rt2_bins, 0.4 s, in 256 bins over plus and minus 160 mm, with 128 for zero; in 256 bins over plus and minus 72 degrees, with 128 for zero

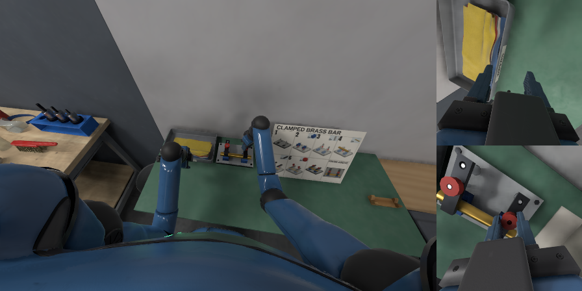R 601 -77 938, 13 13 -98, 67 -74 0, 28. L 445 220 974, 37 0 -93, -92 -8 -37, 58. Base. Head 9 54. Camera 102 11 1621, 57 9 -81, 15 -99 0

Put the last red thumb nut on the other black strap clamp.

0 128 128 126 128 128 128 149 128 128 128 128 128 128 97 128 128 128 128 128
